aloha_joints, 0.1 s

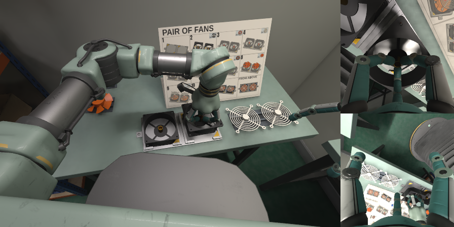R joints 111 80 -92 137 -117 125 91, 297 -357 195, 0 0 -100, -24 97 0, 142, tips 0 -82 147, 71 41 147, -71 41 147. L joints 82 2 -90 94 -133 109 60, 429 -81 51, 0 0 -100, 100 6 0, 14, tips 0 16 132, 13 -7 132, -13 -7 132. Torso joints 318. Base. Camera 98 2 543, 57 5 -82, 8 -100 0
[1.435, 0.039, -1.574, 1.635, -2.323, 1.911, 1.043, 0.10, 0.000, 0.016, 0.132, 0.013, -0.007, 0.132, -0.013, -0.007, 0.132, 1.941, 1.398, -1.597, 2.399, -2.045, 2.177, 1.595, 1.00, 0.000, -0.082, 0.147, 0.071, 0.041, 0.147, -0.071, 0.041, 0.147, 0.318, 0.000, 0.000, 0.000]

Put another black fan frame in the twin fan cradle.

[1.421, 0.037, -1.580, 1.635, -2.337, 1.898, 1.057, 0.00, 0.000, 0.015, 0.132, 0.011, -0.006, 0.130, -0.011, -0.005, 0.130, 1.941, 1.399, -1.597, 2.399, -2.045, 2.177, 1.594, 1.00, 0.000, -0.082, 0.147, 0.071, 0.041, 0.147, -0.071, 0.041, 0.147, 0.318, 0.000, 0.000, 0.000]
